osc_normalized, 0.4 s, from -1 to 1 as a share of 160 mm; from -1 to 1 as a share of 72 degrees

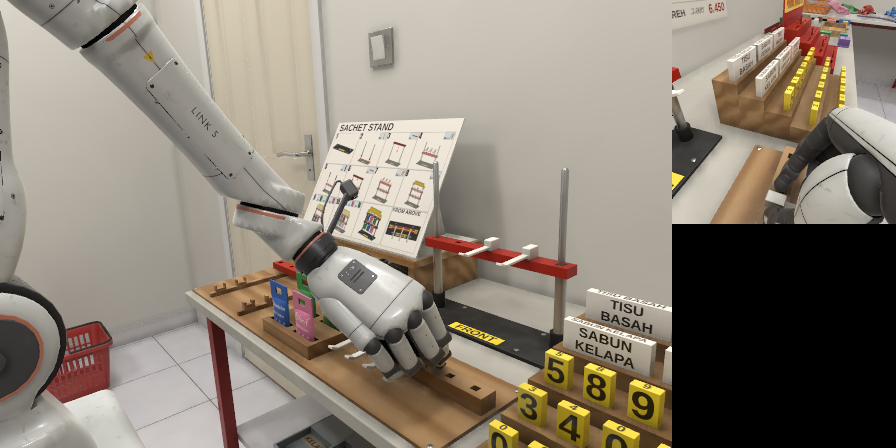R 536 -83 45, 50 0 -86, 0 -100 0, 7, tips 21 46 176, 23 87 178, 8 62 105, -14 57 94, -31 55 84. Base. Camera 89 -515 376, 57 79 -22, 80 -60 -7

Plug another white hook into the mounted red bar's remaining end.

[0.000, 0.000, 0.000, 0.000, 0.000, 0.000, 0.97, 0.002, 0.025, 0.000, 0.004, -0.024, 0.000, -0.008, 0.002, 0.001, 0.000, 0.000, 0.000, 0.000, 0.000, 0.000, 0.000, 0.000, 0.000]
